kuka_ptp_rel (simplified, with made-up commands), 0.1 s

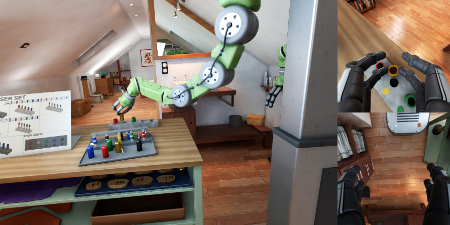R joints -9 -58 96 79 108 161 27, 356 -155 128, 0 0 -100, 0 100 0, 126, tips 18 -74 147, 18 74 147, -18 74 147, -18 -74 147. L joints 49 25 24 55 18 -63 105, 556 735 105, 52 56 -65, 73 -68 0, 30, tips 18 23 146, 18 -23 146, -18 -18 148, -18 17 147. Torso joints 724. Base. Camera -585 448 369, 97 -1 -25, -3 -100 -7

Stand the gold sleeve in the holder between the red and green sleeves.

R: PTP_REL {A1 0.04, A2 -0.05, A3 0.00, A4 0.06, A5 0.02, A6 -0.01, A7 -0.03}
L: PTP_REL {A1 -0.28, A2 -2.00, A3 1.11, A4 1.60, A5 -0.20, A6 -1.28, A7 0.69}
L: GRIP(30.1)
